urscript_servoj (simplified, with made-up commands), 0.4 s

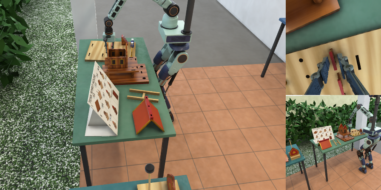R joints -9 49 -2 98 3 33 -75, 537 67 801, -1 0 -100, 99 -16 0, 26. Torso joints 374. Base. Camera 590 1979 1903, -14 -76 -63, -99 15 4
servoj([-0.1607, 0.8632, -0.0374, 1.7081, 0.0480, 0.5770, -1.3142])
rq_move(207)
set_torso([0.374])
set_base([0.000, 0.000, 0.0000])

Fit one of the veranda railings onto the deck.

servoj([-0.1580, 0.8960, -0.0341, 1.7012, 0.0465, 0.5485, -1.3132])
